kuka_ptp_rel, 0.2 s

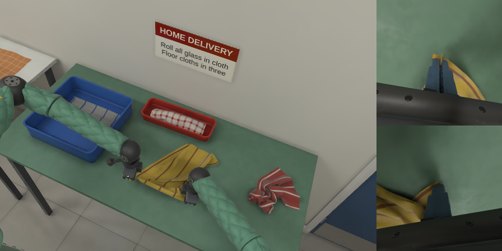R joints 84 57 -103 111 88 -69 -61, 692 -272 865, -6 16 -99, -92 -40 -1, 0. L joints 90 28 -106 113 83 -75 16, 650 -18 905, 1 0 -100, 94 34 1, 3. Torso joints 712. Camera 115 -472 2140, 58 24 -78, 47 -88 8

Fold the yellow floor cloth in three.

R: PTP_REL {A1 0.38, A2 0.32, A3 -0.56, A4 0.52, A5 -0.24, A6 0.43, A7 1.54}
L: GRIP(3.4)
